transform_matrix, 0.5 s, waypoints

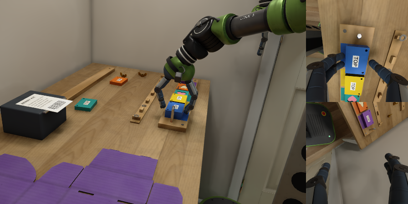R 230 -225 207, 41 0 -91, 91 0 41, 126, tips 0 -75 146, 12 74 147, -12 74 147. L 267 205 43, -1 0 -100, 92 40 -1, 57, tips 0 37 145, 12 -37 147, -12 -37 147. Base. Camera -105 880 373, 52 -76 -39, -80 -59 9
right matrix: -0.002 0.912 0.410 0.230 1.000 0.002 0.000 -0.225 0.000 0.410 -0.912 0.207; gripper: 0.126; thumb: 0.000 -0.075 0.146; index: 0.012 0.074 0.147; middle: -0.012 0.074 0.147
left matrix: -0.401 0.916 -0.011 0.267 0.916 0.401 -0.004 0.205 0.001 -0.012 -1.000 0.043; gripper: 0.057; thumb: 0.000 0.037 0.145; index: 0.012 -0.037 0.147; middle: -0.012 -0.037 0.147
base: 0.000 0.000 0.000

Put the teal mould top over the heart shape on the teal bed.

right matrix: -0.002 0.912 0.410 0.229 1.000 0.002 0.000 -0.225 -0.001 0.410 -0.912 0.207
left matrix: -0.401 0.916 -0.011 0.277 0.916 0.401 -0.004 0.210 0.001 -0.012 -1.000 0.058; gripper: 0.059; thumb: 0.000 0.039 0.146; index: 0.012 -0.038 0.147; middle: -0.012 -0.038 0.147
